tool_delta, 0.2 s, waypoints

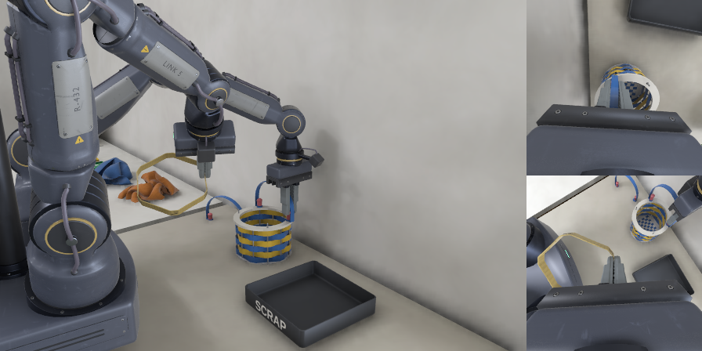R -123 284 921, -10 83 54, 98 0 19, 0. L 60 445 1111, 0 100 0, -79 0 -62, 12. Base. Camera 576, 0 31 95, 100 1 0

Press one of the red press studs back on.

R501500500500500500499 L499500501500500500498 B500500500
